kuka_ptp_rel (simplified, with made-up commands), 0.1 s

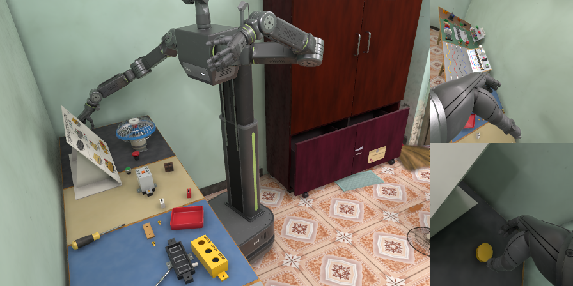R joints 28 54 -33 50 67 -34 -3, 533 -565 71, 0 1 -100, 97 -26 0, 51, tips 13 7 104, 19 71 105, 5 71 105, -8 34 56, -18 33 50. L joints 93 124 -57 126 -71 52 -78, 356 436 615, 73 -65 -22, -57 -75 34, 81, tips 13 10 103, 18 -89 104, 3 -89 105, -11 -90 102, -24 -88 86. Torso joints 854. Base. Camera 977 1280 891, -51 -71 -49, -78 62 -9

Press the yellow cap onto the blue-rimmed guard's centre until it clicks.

R: PTP_REL {A1 0.08, A2 -0.06, A3 -0.02, A4 -0.10, A5 -0.02, A6 -0.02, A7 -0.05}
R: GRIP(51.4)
L: PTP_REL {A1 -0.05, A2 -0.07, A3 -0.01, A4 -0.03, A5 -0.06, A6 -0.03, A7 0.04}
